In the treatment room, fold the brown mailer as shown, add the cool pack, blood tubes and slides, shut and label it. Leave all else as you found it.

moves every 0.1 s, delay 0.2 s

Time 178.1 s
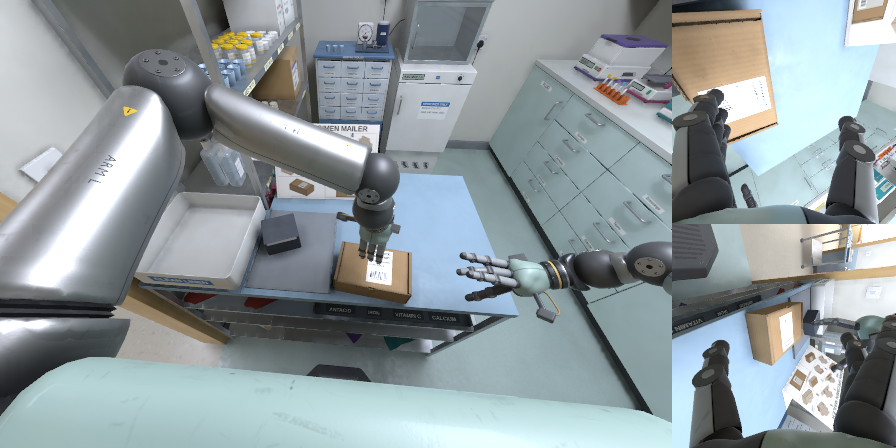C552 R580631303413550506451413507126t500424645i523602629m500574646r477601630e646555228 L529626339523589540532454583126t500576645i523426646m500426647r477426646e446531322 E505552

L453474515e451484488
L454475515
L466481510
L484492504
hold
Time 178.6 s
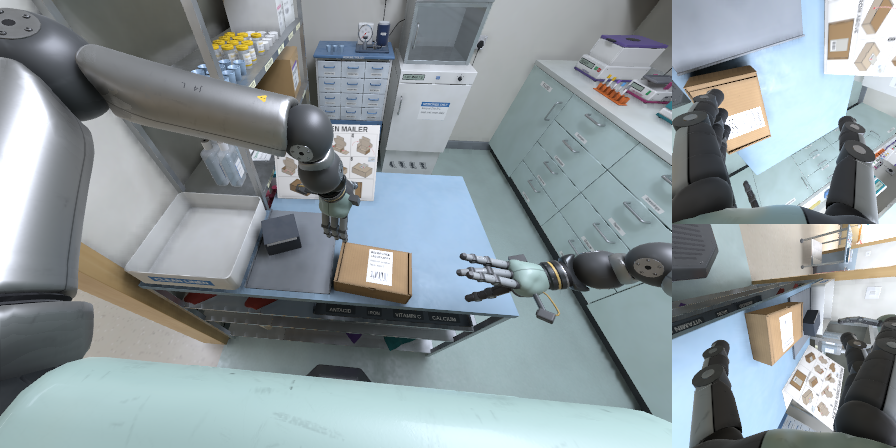C552 R580631303413550506451413507126t500424645i523602629m500574646r477601630e646555228 L505612348523589540533455583126t500576645i523426646m500426647r477426646e419522316 E505552

L501500499
hold
hold
hold
L498499499
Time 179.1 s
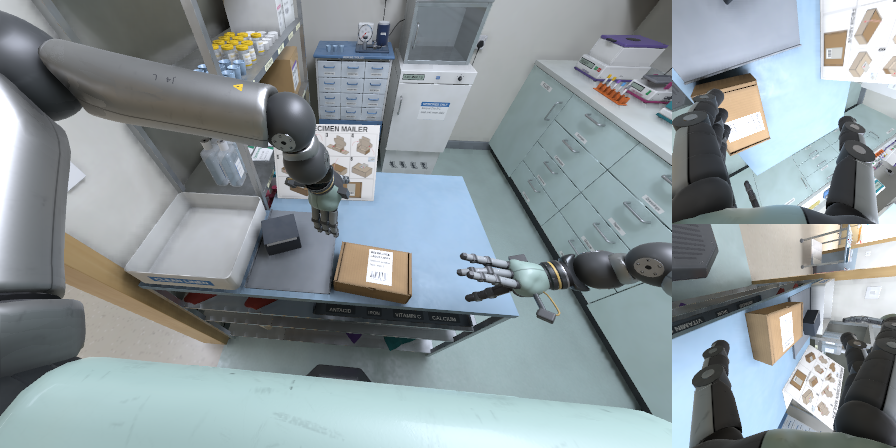C552 R580631303413550506451413507126t500424645i523602629m500574646r477601630e646555228 L502610349523589539533455583126t500576645i523426646m500426647r477426646e415522315 E505552

hold
hold
hold
hold
hold
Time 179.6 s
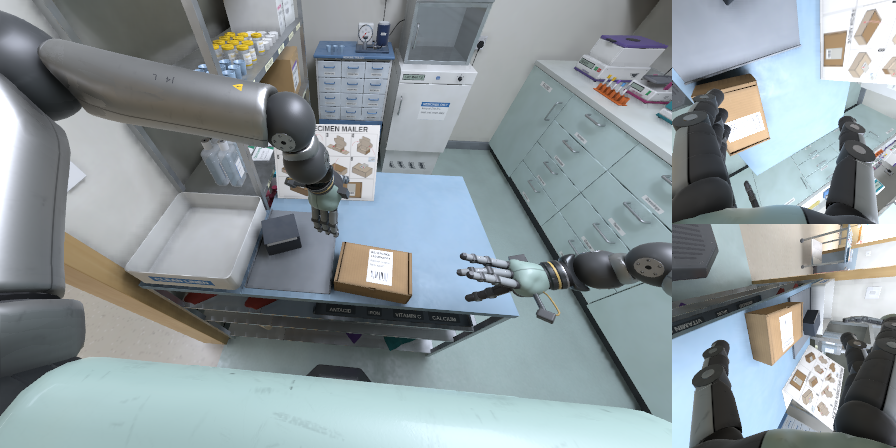C552 R580631303413550506451413507126t500424645i523602629m500574646r477601630e646555228 L502610349523589539533455583126t500576645i523426646m500426647r477426646e415522315 E505552

hold
hold
hold
hold
hold
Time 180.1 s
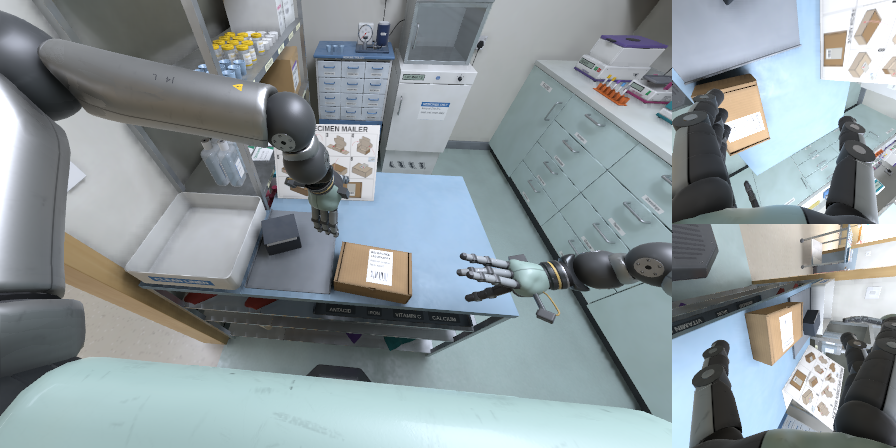C552 R580631303413550506451413507126t500424645i523602629m500574646r477601630e646555228 L502610349523589539533455583126t500576645i523426646m500426647r477426646e415522315 E505552

done
